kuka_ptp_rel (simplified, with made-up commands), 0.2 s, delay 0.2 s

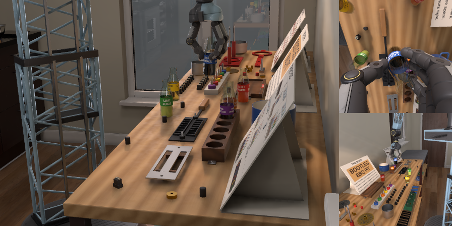R joints -35 47 -3 117 14 12 -18, 547 320 225, 5 5 -100, 79 61 7, 38, tips 0 -26 174, 30 19 175, 0 36 179, -30 18 175. Torso joints 863. Base. Camera 1930 -724 546, -81 51 -30, 54 84 -3

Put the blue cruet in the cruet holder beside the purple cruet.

PTP_REL {A1 3.19, A2 0.07, A3 -0.67, A4 -4.22, A5 -1.07, A6 4.02, A7 -1.46}
GRIP(23.7)
